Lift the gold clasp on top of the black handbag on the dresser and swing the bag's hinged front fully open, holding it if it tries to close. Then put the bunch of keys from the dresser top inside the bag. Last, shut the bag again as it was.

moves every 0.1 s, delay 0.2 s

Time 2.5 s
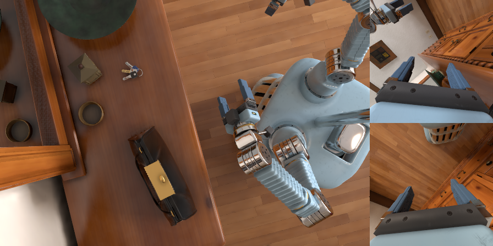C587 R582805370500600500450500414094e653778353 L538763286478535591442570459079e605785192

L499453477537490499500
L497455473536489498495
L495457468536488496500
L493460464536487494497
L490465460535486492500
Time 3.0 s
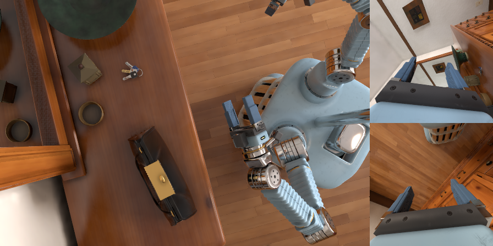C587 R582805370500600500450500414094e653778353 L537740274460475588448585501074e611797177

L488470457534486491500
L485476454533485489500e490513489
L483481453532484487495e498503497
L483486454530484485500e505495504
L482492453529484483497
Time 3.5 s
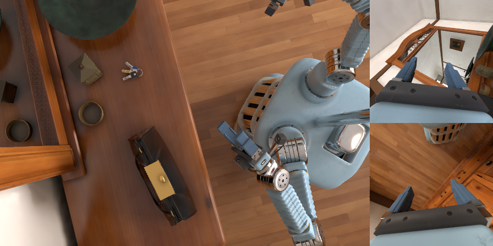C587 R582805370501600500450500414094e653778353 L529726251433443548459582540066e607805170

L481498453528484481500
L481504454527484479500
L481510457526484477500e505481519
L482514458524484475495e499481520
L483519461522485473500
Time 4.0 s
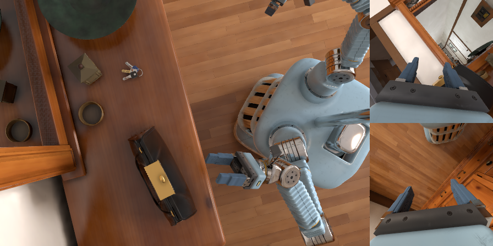C587 R582805370500600500450500414094e653778353 L518727227408461500471568568063e612797176

L487521465520486473500
L490520471517488475500
L493516478514491479500
L497509487508495488500
L500502496503498496497
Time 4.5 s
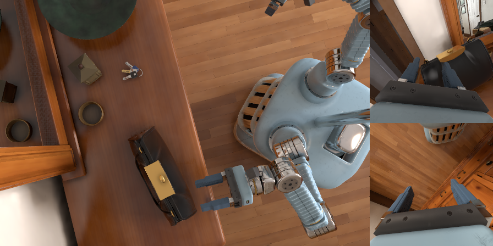C587 R582805370500600500450500414094e653778353 L511738210404510473482553583058e608788187

L501498499500499499497
hold
L501498500
hold
hold
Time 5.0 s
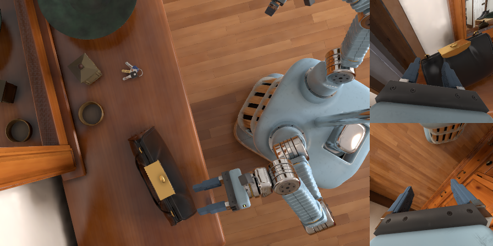C587 R582805370500600500450500414094e653778353 L510739209405515471483552583055e608788189

hold
L502498500
L503497500
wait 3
L493501499498501495500
L485504498495502488500
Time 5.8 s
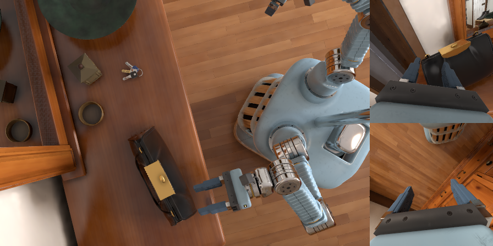C587 R582805370500600500450500414094e653778353 L511739209405514471483552583055e608788189

L481506498494503485500
L482506497494502485500
L485505496496501488500
L487504497499501492500
L490503497501500496500
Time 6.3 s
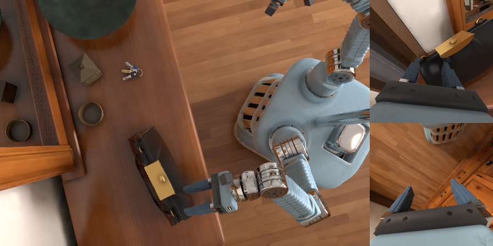C587 R582805370500600500450500414094e653778353 L501742207410534472499562579055e600783198

L492502497502499498500
L494502497502499499500
L494501497502499500500
L497500499502500500500
L499499500501500500500
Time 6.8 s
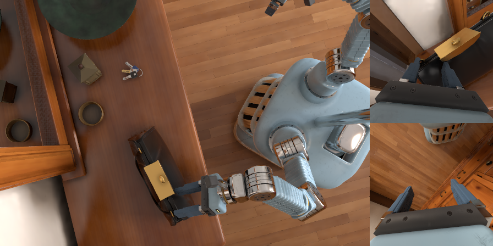C587 R582805370500600500450500414094e653778353 L497744206412539473501560580055e597781202

hold
hold
L501502500504500501500
L501505500508499502500
L501505500511498502500
L500507500513498502500
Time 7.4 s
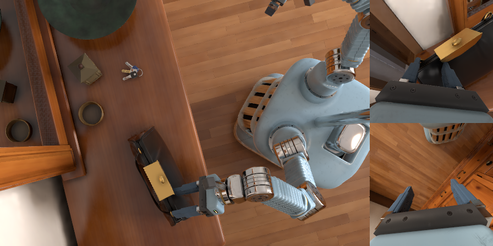C587 R582805370500600500450500414094e653778353 L496745206412539474501556583055e598782201

L500507499514497501500
L500508498514497500500
L500507498515496500500
L500506498515496500500
L499504498514496499500
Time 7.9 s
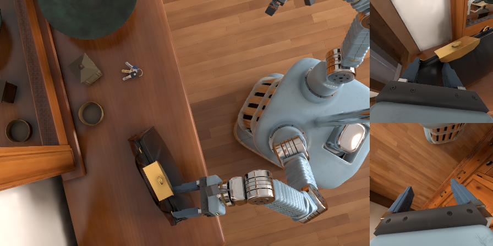C587 R582805371500600500450500414094e653778353 L496744206409536478495542591057e598782199

L499502498511496498500
L500499498509496497500
R500498499 L500496499507497498500
L500496499
hold
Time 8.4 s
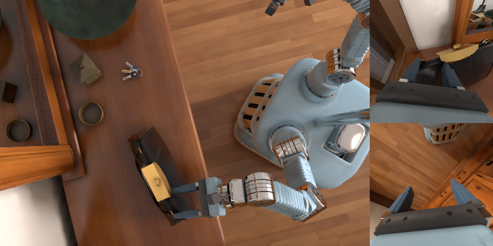C587 R582805371500600500450500414094e653778353 L495743206410539479490528595055e596781203

L502498500
hold
L501497500499499501500
L500491500494499503500
L498486500489499507500
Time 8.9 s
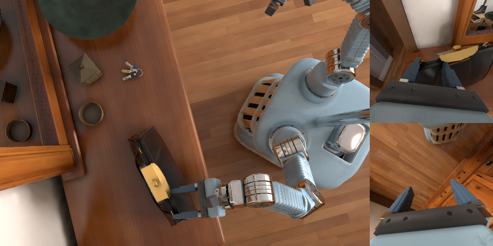C587 R582805370500600500450500414094e653778353 L495742206410539478488526596055e596781203

L494484499491501511500
L491484497496503514500
L488488496498505512500
L487492495499505508500
L486496494499506504500
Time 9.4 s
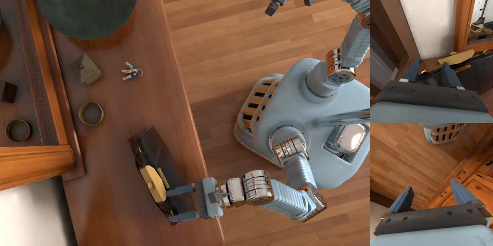C587 R582805370500600500450500414094e653778353 L491735205405520477485535593055e598782199

L488498494499506502500
L493498496
L499498498
hold
hold
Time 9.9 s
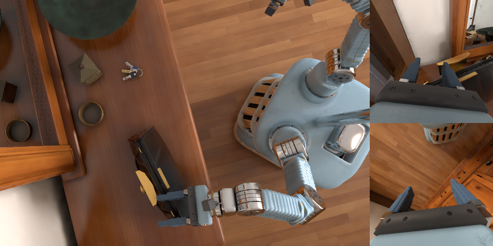C587 R582805370500600500450500414094e653778353 L486735203402516484491535593055e597783199

L501500511502501498500
L501502522504502496500
L502503528504503495500
L502502527504503496500
L502502527504502496500
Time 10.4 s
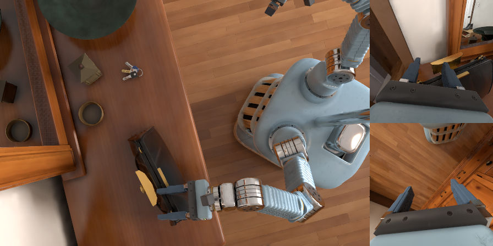C587 R582805370500600500450500414094e653778353 L486736210403521488495532595055e595781202

L501502528504502495500
L501502527504503495500
L501503526504503496500
L501507518503502497500
L500510510502501498500
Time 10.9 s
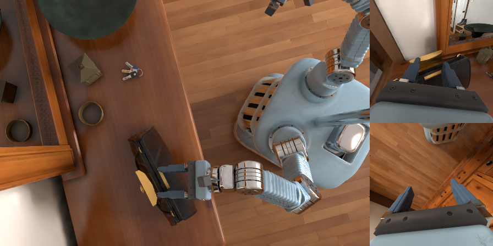C587 R582805370500600500450500414094e653778353 L486738224405529494501525597055e592779208

L500510503
L501507500
L501503500
L501501500
hold
